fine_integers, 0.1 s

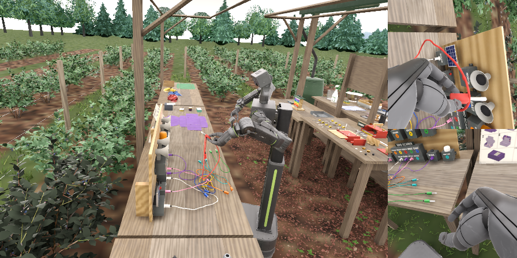R 270 -373 1022, -37 66 -66, 93 33 -18, 11, tips 12 22 105, 13 56 105, 5 37 62, -8 33 56, -17 33 50. L 303 673 1238, 93 -35 -12, -14 -63 77, 1, tips 9 -30 104, 15 -49 106, 5 -38 53, -8 -35 47, -18 -35 43. Base. Camera 77 1874 1739, 24 -91 -35, -96 -27 5
27009,-37259,102196,-14112,-18485,-4242,1138,1250,2250,10459,1283,5636,10521,485,3659,6208,-838,3340,5587,-1747,3261,5008,30326,67298,123849,18423,4921,13676,71,925,-3044,10425,1483,-4923,10585,506,-3826,5253,-845,-3541,4691,-1830,-3532,4278,0,0,0

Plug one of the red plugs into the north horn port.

27013,-37255,102201,-14111,-18477,-4236,1153,1260,2199,10449,1297,5681,10522,522,3639,6206,-842,3345,5569,-1798,3257,5009,27364,72328,118593,20096,5493,13566,0,1475,-5204,9561,1700,-2727,9584,506,-3827,5244,-880,-3476,4739,-1796,-3535,4270,0,20,1
